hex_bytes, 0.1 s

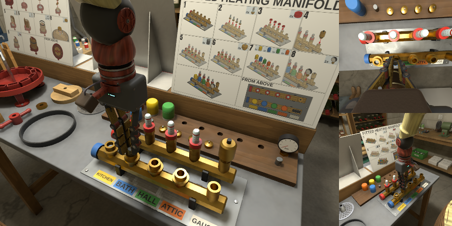R -96 360 356, 0 100 0, 88 0 -47, 13. Base. Camera 1322, -1 60 80, 100 2 0

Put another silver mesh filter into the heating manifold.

8037F681C7F080F7E5FFF800800800
